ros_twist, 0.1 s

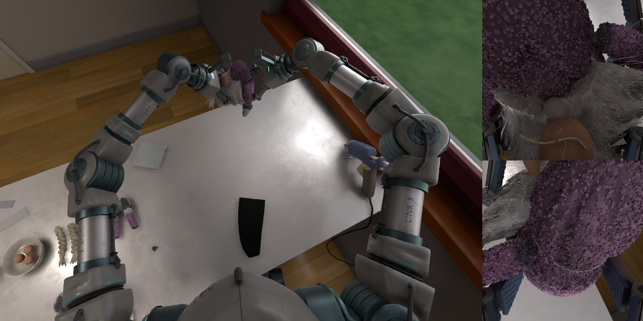R 708 -90 172, 23 69 -68, 97 -8 24, 78. L 706 -40 169, 26 -67 -69, -96 -12 -25, 76. Base. Camera 194 -10 706, 42 -5 -90, -12 -99 0

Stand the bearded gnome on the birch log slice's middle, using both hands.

right_twist: {linear: {x: 0.000, y: 0.000, z: 0.000}, angular: {x: 0.00, y: 0.00, z: 0.00}}
right_gripper: {position: 0.058}
left_twist: {linear: {x: 0.000, y: 0.000, z: 0.000}, angular: {x: 0.00, y: 0.00, z: 0.00}}
left_gripper: {position: 0.058}
cmd_vel: {linear: {x: -0.017, y: 0.044}, angular: {z: 0.04}}
